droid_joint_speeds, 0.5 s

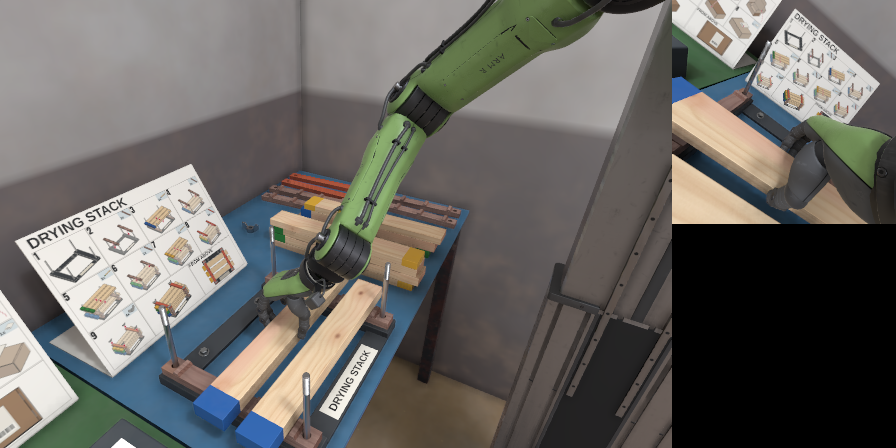R joints -36 44 91 -63 111, 185 -531 73, -3 -2 -100, 6 -100 1, 52, tips 15 13 124, 24 80 125, 6 80 126, -10 43 55. Torso joints 920. Base. Camera 619 -176 609, -75 -44 -50, -52 86 3

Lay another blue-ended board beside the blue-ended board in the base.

[0.04, -0.04, -0.07, 0.05, -0.05, 0.60, -0.001, -0.057, 0.012, 0.003, 0.026, 0.005, 0.000, 0.026, 0.008, 0.000, 0.000, 0.000, 0.000, 0.000, 0.000, 0.000]
